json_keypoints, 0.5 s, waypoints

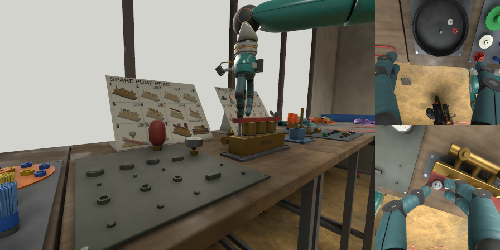R 450 -437 128, 1 0 -100, 44 -90 0, 21, tips 0 -20 145, 12 18 146, -12 19 146. L 400 484 192, 0 0 -100, 0 -100 0, 126, tips 0 75 145, 12 -74 147, -12 -74 147. Base. Head -34 6. Camera 163 -52 133, 82 -56 -10, -57 -82 0
{"right": {"points": [448.5, -437.5, 248.2, 441.1, -418.8, 128.1, 459.0, -455.6, 128.3], "thumb": [0.0, -19.6, 145.2], "index": [11.5, 18.2, 146.4], "middle": [-11.5, 18.6, 146.4]}, "left": {"points": [400.5, 483.8, 312.0, 400.4, 410.9, 191.9, 400.3, 557.0, 192.2], "thumb": [0.0, 75.1, 145.4], "index": [11.5, -74.1, 146.5], "middle": [-11.5, -74.1, 146.5]}, "base": [0.0, 0.0, 0.000], "head": [-0.601, 0.101]}

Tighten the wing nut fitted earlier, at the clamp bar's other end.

{"right": {"points": [448.6, -438.2, 270.2, 434.6, -423.4, 150.1, 465.5, -451.1, 150.3], "thumb": [0.0, -20.1, 145.1], "index": [11.5, 18.6, 145.7], "middle": [-11.5, 17.8, 146.0]}, "left": {"points": [400.7, 483.9, 312.0, 400.8, 410.8, 192.0, 400.7, 556.9, 192.0]}, "base": [0.0, 0.3, 0.000]}
